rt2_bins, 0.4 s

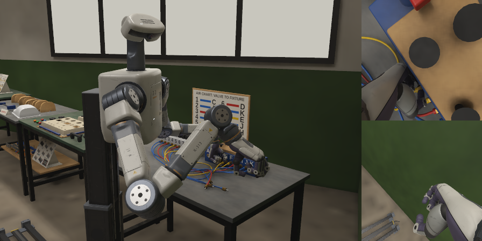R 500 -256 317, 0 0 -100, 100 0 0, 16, tips 17 25 106, 17 69 108, 6 44 74, -10 41 66, -22 40 60. L 368 629 33, 70 -37 -62, 53 -31 79, 0, tips 15 -36 105, 19 -58 108, 7 -45 62, -10 -43 56, -22 -42 51. Base. Camera 479 -1259 728, -19 96 -22, 98 20 0

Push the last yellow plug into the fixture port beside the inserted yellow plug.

0 128 128 128 128 128 128 212 128 128 128 128 128 128 128 128 128 128 128 128 128 128 128 130 132 127 141 148 128 255 126 131 132 126 123 134 128 128 128 128 128 128 128 128 128 128 128 128
